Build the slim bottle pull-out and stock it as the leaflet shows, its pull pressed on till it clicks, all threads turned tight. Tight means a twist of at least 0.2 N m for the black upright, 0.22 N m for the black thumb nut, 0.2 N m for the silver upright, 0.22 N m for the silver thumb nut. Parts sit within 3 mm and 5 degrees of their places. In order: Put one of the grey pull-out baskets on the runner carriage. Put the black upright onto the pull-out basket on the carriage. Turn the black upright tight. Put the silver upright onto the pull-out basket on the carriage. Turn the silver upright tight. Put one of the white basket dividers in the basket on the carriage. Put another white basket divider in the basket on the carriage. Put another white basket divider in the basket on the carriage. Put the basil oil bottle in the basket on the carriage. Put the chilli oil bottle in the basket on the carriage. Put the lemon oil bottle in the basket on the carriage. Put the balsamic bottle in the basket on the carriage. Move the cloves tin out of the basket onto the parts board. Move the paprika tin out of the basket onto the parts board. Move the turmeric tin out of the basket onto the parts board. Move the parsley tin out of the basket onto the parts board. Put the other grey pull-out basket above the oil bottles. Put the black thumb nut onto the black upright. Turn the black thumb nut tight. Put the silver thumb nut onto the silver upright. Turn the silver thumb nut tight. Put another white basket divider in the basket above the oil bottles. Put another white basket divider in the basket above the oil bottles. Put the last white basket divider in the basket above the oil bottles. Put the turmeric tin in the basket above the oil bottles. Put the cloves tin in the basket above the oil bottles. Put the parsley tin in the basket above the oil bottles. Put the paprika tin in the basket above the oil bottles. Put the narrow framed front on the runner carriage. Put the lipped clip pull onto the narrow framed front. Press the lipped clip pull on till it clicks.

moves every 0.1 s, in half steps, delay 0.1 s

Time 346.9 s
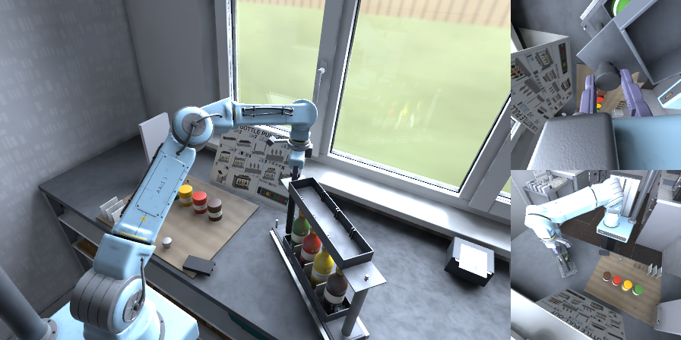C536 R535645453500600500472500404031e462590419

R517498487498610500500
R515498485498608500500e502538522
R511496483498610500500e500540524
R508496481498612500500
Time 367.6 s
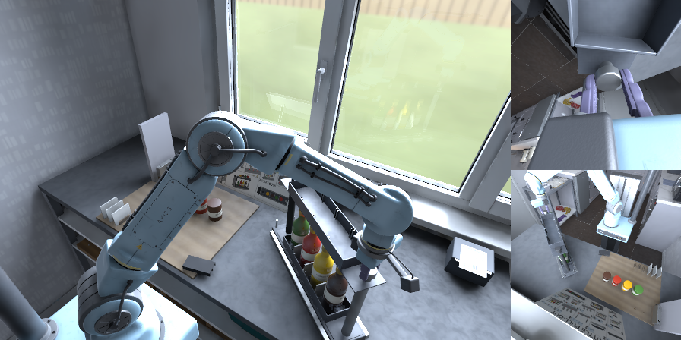C536 R563645353503600500579497561032e486566364

R496502506500544498500
R495502512500590498500
R495502514500606500500e498516550
R499502514498608500500e500522554
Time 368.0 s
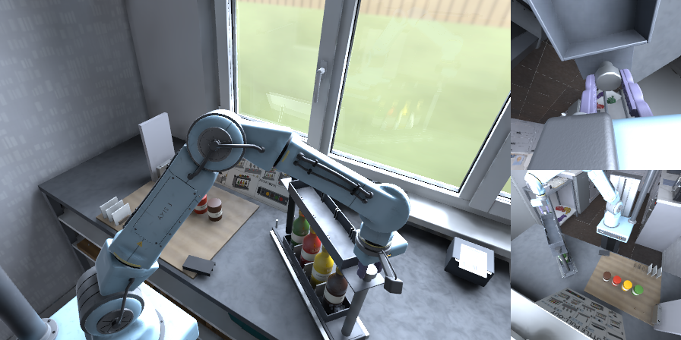C536 R563645355503600499597497523032e485567368

R501502514498608500500e504526552
R505502512498610500500e508532553
R509502513498610500500e512538551
R511502509498610500500e516542547
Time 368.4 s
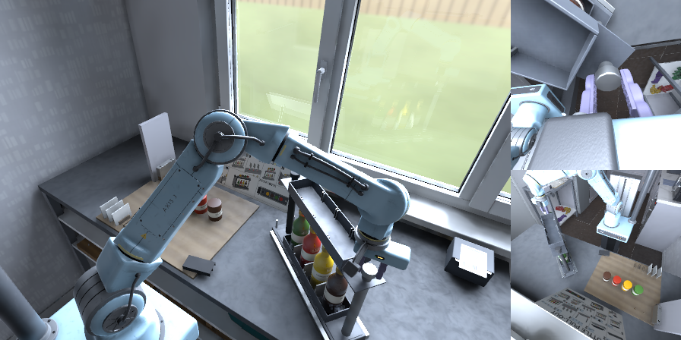C536 R563645358501600498583498445032e486572379

R513500507498610500500e519546544
R514500503498608500500e523548540
R516500501498608500500e525550536
R516500497498608500500e528552528
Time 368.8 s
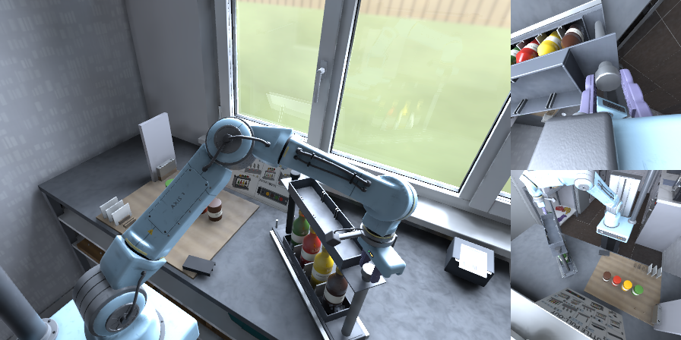C536 R566645360499600498517498402032e490581388

R517500493498610500500e528554524
R515498491498610500500e529552518
R515498487498610500500e529552514
R513498485498608500500e529552510
